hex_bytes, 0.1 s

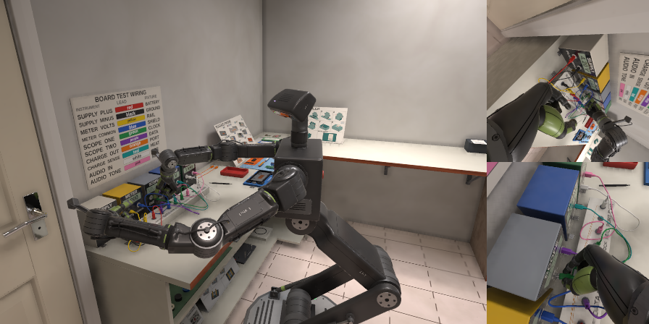R -406 581 1265, -62 77 -16, 41 48 77, 0, tips 11 37 124, 17 57 126, 6 45 63, -10 43 56, -22 42 51. L -404 473 944, 29 -11 95, 43 -87 -23, 12, tips 15 -28 124, 15 -66 125, 6 -44 74, -10 -40 66, -21 -39 60. Base. Camera 665, -1 32 95, 100 2 0

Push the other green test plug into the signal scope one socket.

7F97F780D800800800FF080680C7F780B7F37F6800800800800800800800800800800800800800800800E00800800800800800800800800800800800800800800800800800800
